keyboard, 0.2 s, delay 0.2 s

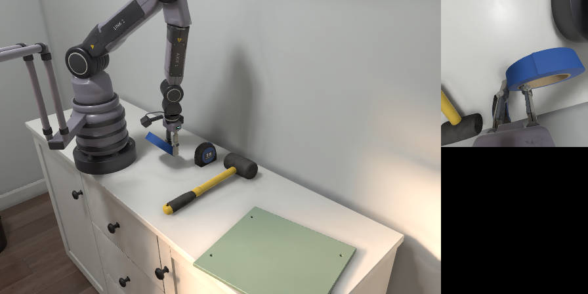R -168 573 1069, -9 99 10, -72 -13 69, 19. Camera 644, -1 47 88, 100 3 0

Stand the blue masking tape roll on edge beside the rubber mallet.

> a5 r5 s35 k5 e17 j6 x19
